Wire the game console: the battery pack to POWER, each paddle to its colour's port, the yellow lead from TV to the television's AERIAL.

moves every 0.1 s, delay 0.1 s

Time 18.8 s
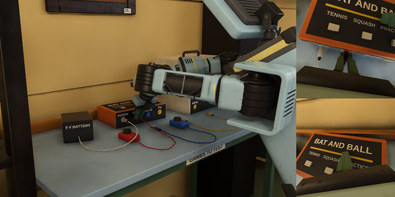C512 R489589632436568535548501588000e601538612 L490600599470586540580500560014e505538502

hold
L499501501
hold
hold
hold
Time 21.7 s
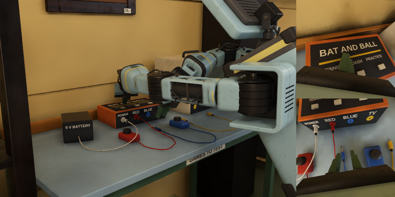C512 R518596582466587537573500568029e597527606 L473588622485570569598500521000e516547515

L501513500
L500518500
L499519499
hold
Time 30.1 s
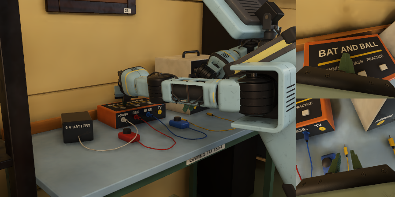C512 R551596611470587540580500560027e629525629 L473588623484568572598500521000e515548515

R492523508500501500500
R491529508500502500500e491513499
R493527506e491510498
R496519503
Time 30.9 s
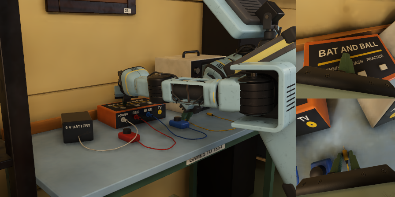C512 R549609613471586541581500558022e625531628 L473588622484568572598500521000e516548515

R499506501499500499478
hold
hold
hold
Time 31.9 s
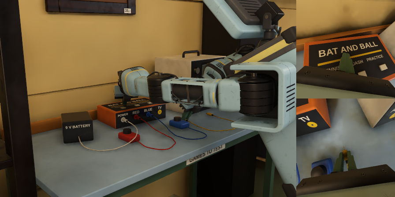C512 R547605613471587541581500558012e625529628 L473588623484568572598500521000e515548515

R471473499500499500500
R460483498
R459500498
R465514499
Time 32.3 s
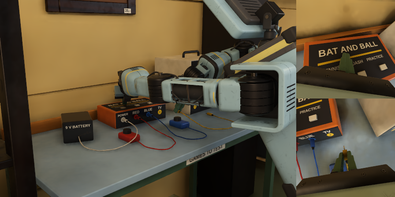C512 R533598613471587540581499559012e615527622 L473588623484568572598500521000e515548515

R475514503
R485508506
R493504505
R497502503
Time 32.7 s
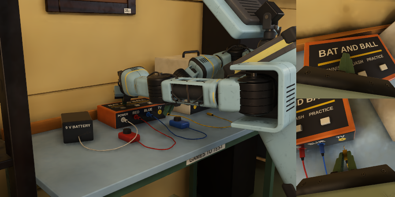C512 R526601614471587540581500559012e610531619 L473588623484568572598500521000e515548515

hold
hold
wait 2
R495502506
R492503510
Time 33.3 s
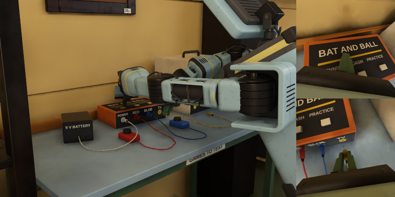C512 R526601614471587540581500559012e610531619 L473588623484568572598500521000e515548515

R491503510500499500500
R491502510
R491501511
R490501512
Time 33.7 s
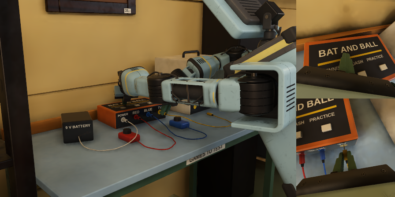C512 R522601618471587540580500560012e609532619 L473588622484568572598500521000e515548515

R490502513
R490501512
R491501511
hold
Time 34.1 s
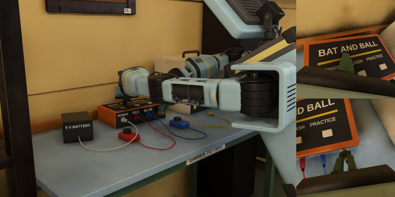C512 R521601621472587539580499560012e608533618 L473588622484568572598500521000e516549515

hold
hold
R495502505
R496502504
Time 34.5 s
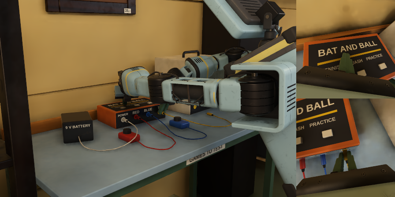C512 R521601621471587540580499560012e608533618 L473588622484568571598500521000e516548515

R497502502501500502500
R498502501
R499502500
hold
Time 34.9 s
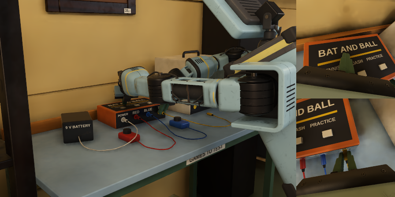C512 R521601621470586540580500560012e609533619 L473588623484568572598500521000e515548515

hold
R499502500500500499518
hold
hold
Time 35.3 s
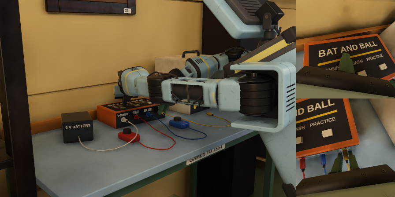C512 R521602620470586541580500560030e609533618 L473588623484568572598500521000e515548515

hold
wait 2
R500496499 L501514498
R505490497 L501506497
R518486499e516484509 L501492496e496488497
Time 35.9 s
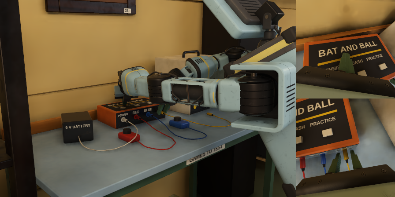C512 R522599620470586541580500560030e610531619 L473588622485569570598500521000e515548515

R531486502 L502478494498500499510
R536489506 L506474485499500500509
R535495509 L509485476
R534500510 L508493471500500500505
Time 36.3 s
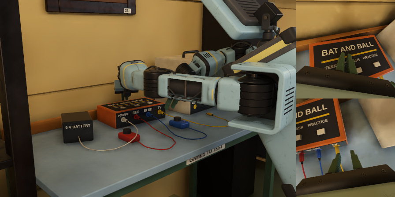C512 R535594621470586541580500560030e622525626 L475580617485571569598500521008e507541505

R539500512 L511495464500500499500
R547498515 L515496456499500499510
R551498515 L517496452e482486448
R552499515 L516496452500500500506
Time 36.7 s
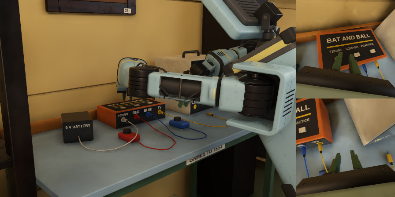C512 R556594627470586541580500560030e642525632 L481577598484571569598500522022e497536484

R551499515 L514497456
R551499515e555503505 L513499461
R548499515e556504502 L510498472
R544499513e550507498 L506499482
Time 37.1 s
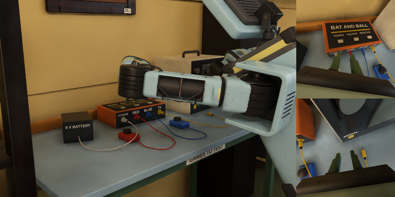C512 R576593632470586540580500560030e667526634 L485576582484570569598500522028e494534467

R532500510 L503500492
R520500506 L500501498499501499503
R509499503500500500500 L500500500
L500501500500500500500
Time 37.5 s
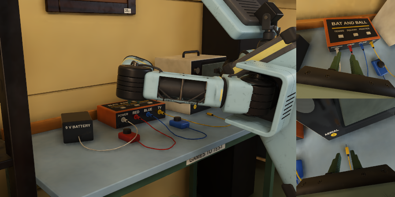C512 R589592636470587540580500560030e679529633 L486575579485571569598500521031e493534465

hold
hold
hold
hold
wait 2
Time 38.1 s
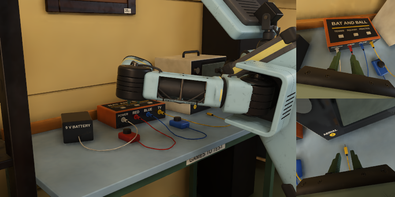C512 R589592636470587540580500560030e679529633 L486576579485571569598500521031e493534465

R501500500 L501499499
R502500499 L501498499
hold
hold
hold
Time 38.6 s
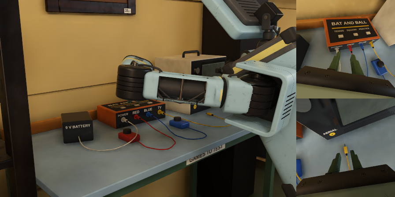C512 R589592635470587540580500560030e679529633 L487575579485571569598500521031e494534465

R498504502
R496510504500500500494
R493519507
R491526508500501500493
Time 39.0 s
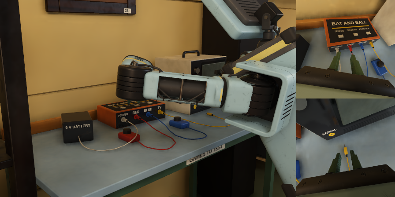C512 R587598638470587540580500559022e677530633 L487575579485571569598500521031e493534465

R493528507
R495526505
R498519503 L501500500
R500513501
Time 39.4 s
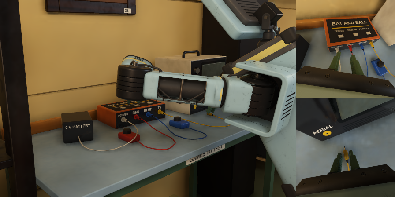C512 R585608640471587541581500559022e673534635 L487575579485571569598500521031e493534465

R500508500
R499505500e496498500
R499504500
hold
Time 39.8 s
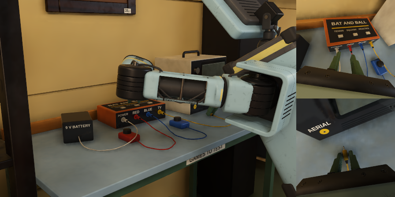C512 R586609640471586541581500559022e672534635 L487575579485571569598500521031e494534465

R500504500499500500478
hold
hold
hold
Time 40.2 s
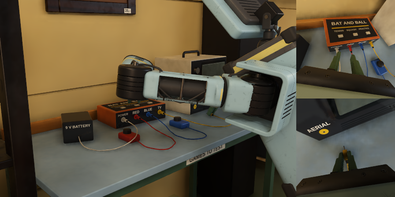C512 R586609640471586541581500559012e672534635 L487575579485571569598500521031e494534465

hold
hold
R499500500
R498494499
R494484498500497500500
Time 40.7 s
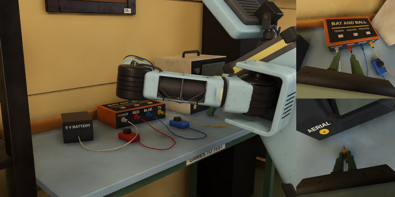C512 R585608640470587540581500559012e672534635 L487575579485571569598500521031e494534465

R489478497500494500500
R484483496500491500500
R481491496500490500500
R484497500500493500500
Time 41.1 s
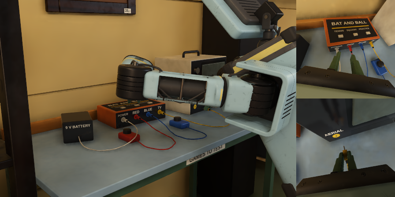C512 R578601638465587536572500569012e670531635 L487575579485571569598500521031e494534465

R489499503
R495499503
R498500501
hold
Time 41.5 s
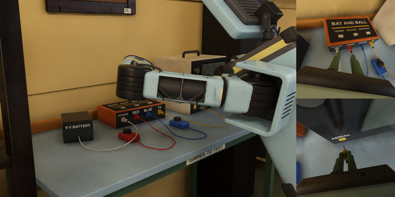C512 R576601639465587536571500570012e668531635 L487575579485571569598500521031e494534465

R500500500501499500500
hold
R500500500500500500500
R500500501
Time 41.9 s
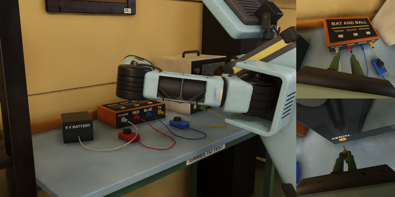C512 R576601639465586536571500570012e668531635 L487575579485571569598500521031e494534465

R497500503
R494501506
R492501508
R491500509
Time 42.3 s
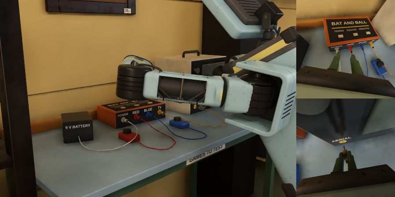C512 R573602642465586536571500570012e666531635 L487575579485571569598500521031e494534465

R492500508
R492500508e494497500
R491499509e492495499
R490500510
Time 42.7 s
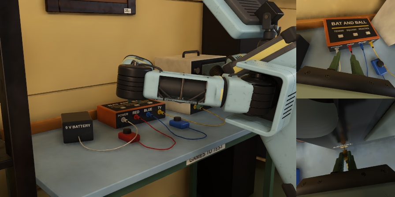C512 R571601644466587535571500570012e663529635 L487575579485571569598500521031e494534465

R490499511
R489499512
R491500510
hold
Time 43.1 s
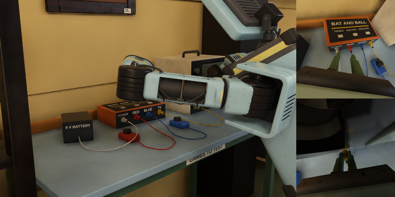C512 R569601646466588534571500570012e661529635 L487575578485570569598500521031e493534465

hold
hold
R495500507
R497501504
R499501502
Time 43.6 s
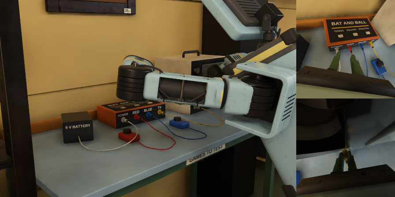C512 R569601646466587535571500570012e661529635 L487575579485571569598500521031e493534465

R501501500
hold
hold
hold
hold
